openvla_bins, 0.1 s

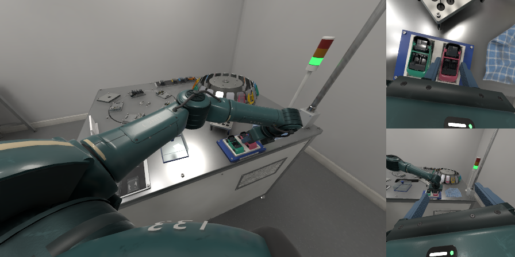R 443 76 95, -20 -58 79, 90 -43 -9, 110. L 255 49 586, -17 36 92, 94 -21 26, 46. Base. Head 29 40. Camera 444, 0 -76 -64

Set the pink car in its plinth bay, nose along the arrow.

128 128 128 128 128 128 255 128 128 128 128 128 128 121 128 128 128 128 128
